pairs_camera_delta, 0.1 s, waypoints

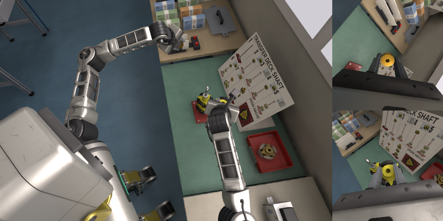R 232 -33 753, 34 -34 88, 92 30 -23, 31. L 62 -314 880, 43 -10 90, 57 -74 -36, 35. Base. Camera 958, -8 -44 -89

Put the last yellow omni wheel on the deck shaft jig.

R: position x=-24 y=-57 z=-15 rotation rx=-0.5 ry=-5.2 rz=-10.2 grip=-9 | L: position x=+0 y=+0 z=+0 grip=-10 | base forward=+0 left=+0 turn_left=+0.0
